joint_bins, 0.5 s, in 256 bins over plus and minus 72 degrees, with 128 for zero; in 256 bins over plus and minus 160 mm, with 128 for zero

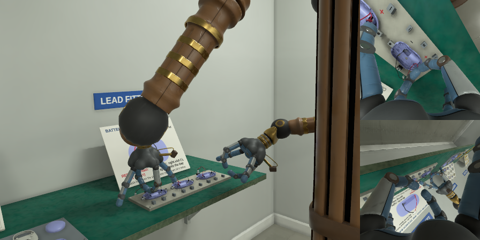R joints -38 -38 11 120 51 -37 -54, 378 -13 947, 45 71 -55, 29 46 84, 14, tips 0 -16 162, 146 0 157, 0 17 163, -146 0 157. L joints 74 39 -107 101 40 -86 38, 541 252 893, 0 -6 -100, -100 -3 0, 0, tips 0 7 163, 130 0 169, 1 -10 163, -131 0 169. Torso joints 599. Base. Camera -320 846 1302, 74 -66 -13, -67 -74 -4

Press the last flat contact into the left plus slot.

128 128 128 128 128 128 128 18 128 128 128 128 128 128 128 128 128 128 128 128 128 128 128 127 128 128 128 0 128 127 127 127 128 129 128 130 127 129 128 129 128 128 128 128
